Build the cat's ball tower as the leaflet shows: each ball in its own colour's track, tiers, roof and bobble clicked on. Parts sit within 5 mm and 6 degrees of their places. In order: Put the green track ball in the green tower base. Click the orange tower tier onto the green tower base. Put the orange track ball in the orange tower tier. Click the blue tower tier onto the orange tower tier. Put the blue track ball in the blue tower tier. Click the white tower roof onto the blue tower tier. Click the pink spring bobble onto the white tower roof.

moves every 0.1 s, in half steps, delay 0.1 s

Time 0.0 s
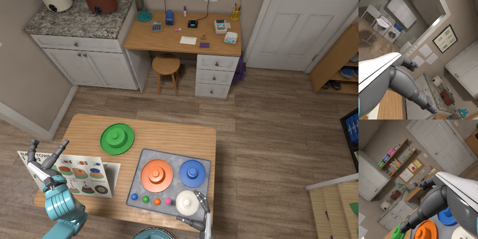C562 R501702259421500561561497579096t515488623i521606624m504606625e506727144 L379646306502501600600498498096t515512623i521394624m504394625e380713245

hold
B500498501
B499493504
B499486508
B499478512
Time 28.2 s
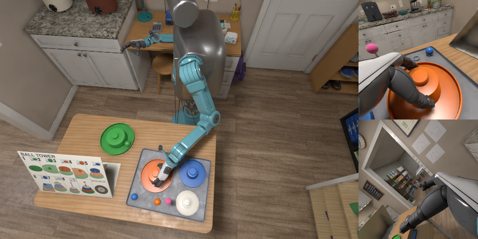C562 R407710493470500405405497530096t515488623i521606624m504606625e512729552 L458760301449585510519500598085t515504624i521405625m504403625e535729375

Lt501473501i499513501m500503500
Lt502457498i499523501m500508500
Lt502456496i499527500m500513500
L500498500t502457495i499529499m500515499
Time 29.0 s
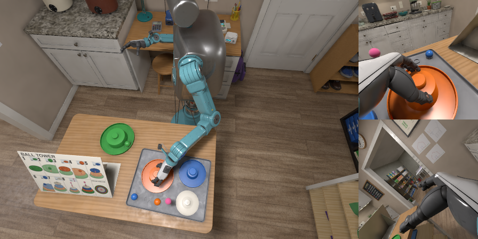C562 R407710493470500405405497530096t515488623i521606624m504606625e512729552 L457754302448585510519500598070t515493625i522414626m503403625e535729374

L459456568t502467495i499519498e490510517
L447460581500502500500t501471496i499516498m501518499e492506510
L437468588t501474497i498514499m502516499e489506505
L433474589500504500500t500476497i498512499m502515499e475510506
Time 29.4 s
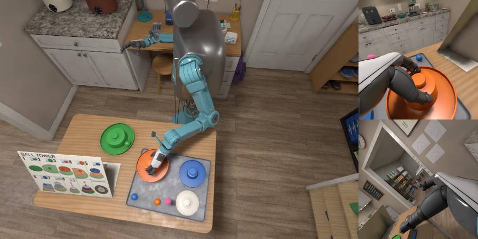C562 R407710493470500405405497530096t515488623i521606624m504606625e512729552 L449745317449585510519500598072t515495625i522413626m503403625e534730377

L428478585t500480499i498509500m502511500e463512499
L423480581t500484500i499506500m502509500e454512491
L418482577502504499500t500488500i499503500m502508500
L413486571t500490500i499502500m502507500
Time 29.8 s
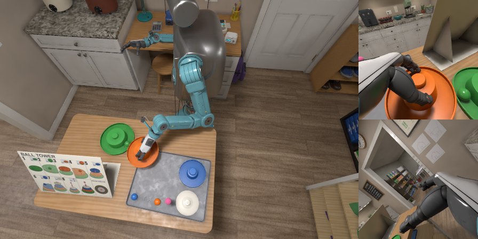C562 R407710493470500405405497530096t515488623i521606624m504606625e512729552 L433741335449585510520501598073t515496625i522413626m504403625e527733377

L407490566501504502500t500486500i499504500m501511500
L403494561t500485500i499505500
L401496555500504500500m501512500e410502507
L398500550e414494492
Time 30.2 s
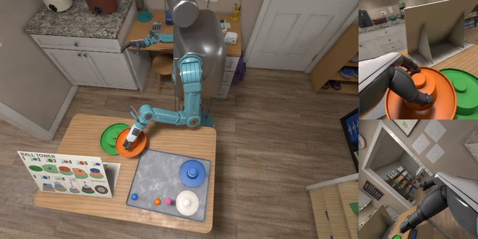C562 R407710493470500405405497530096t515488623i521606624m504606625e512729552 L413739349449585512523500597073t515496625i522413626m504403625e508736380

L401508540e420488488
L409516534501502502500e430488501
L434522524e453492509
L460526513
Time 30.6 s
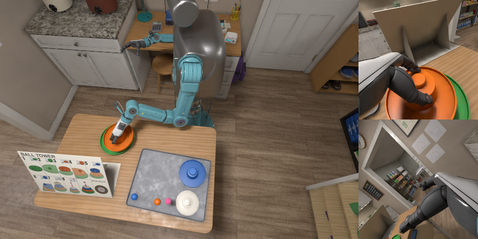C562 R407710493470500405405497530096t515488623i521606624m504606625e512729552 L393741358449585512524500597073t515496625i522413626m504403626e491734379

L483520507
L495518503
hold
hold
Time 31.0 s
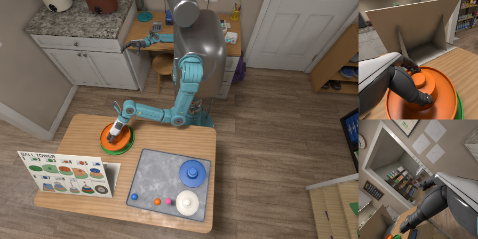C562 R408710493470500405405497530096t515488623i521606624m504606625e512729552 L390742359448585512524501597073t515496625i522413626m504403626e488733380

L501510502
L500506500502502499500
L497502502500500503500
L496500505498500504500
